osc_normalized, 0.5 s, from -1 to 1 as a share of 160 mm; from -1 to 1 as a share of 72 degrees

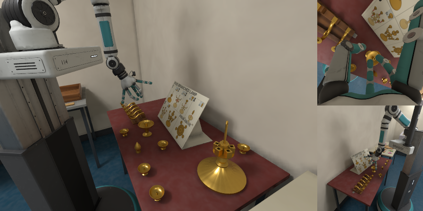R 265 382 223, 44 17 -88, 36 -93 0, 35, tips 0 -30 147, 113 -37 129, 14 19 147, -14 19 147, -113 -37 129. Base. Camera 540 -506 544, -15 91 -40, 99 14 -7

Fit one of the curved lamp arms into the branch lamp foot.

[-0.376, 0.214, -0.539, 0.015, 0.072, 0.164, 0.66, 0.000, 0.019, 0.000, -0.002, 0.001, -0.006, -0.005, 0.001, 0.000, 0.001, 0.001, -0.001, 0.002, 0.001, -0.006, 0.000, 0.000, 0.000]
